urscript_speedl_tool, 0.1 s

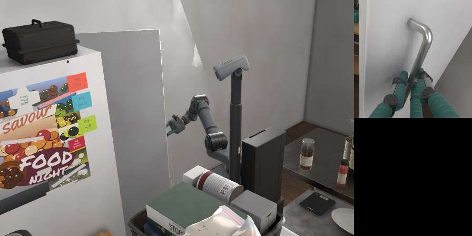R -182 1047 2009, -78 27 -56, -48 -84 27, 19. Base. Camera 2078, -2 41 91, 100 5 0

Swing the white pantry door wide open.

speedl(in_tool([0.000, 0.000, 0.000, 0.00, 0.01, 0.03]), a=5)
rq_move(189)
set_base([0.000, 0.000, 0.00])
